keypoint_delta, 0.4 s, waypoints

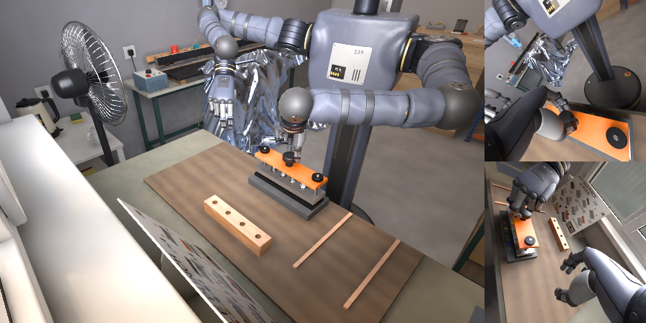R -46 414 822, 0 100 -1, -10 -1 -100, 36, tips 15 21 125, 24 72 125, 6 72 125, -10 40 66, -22 40 59. L 135 444 674, 0 100 1, -10 1 -99, 23, tips 27 -32 123, 23 -67 125, 6 -72 125, -10 -43 56, -22 -42 51. Base. Camera 596, -1 57 82, 100 1 0

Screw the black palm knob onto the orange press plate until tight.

R498501500501500504500501495t500500500i500500500m501500500r500500500l500500500 L494500501496500492504501500t488502501i500501500m500503500r500501503l501501502 B500500500
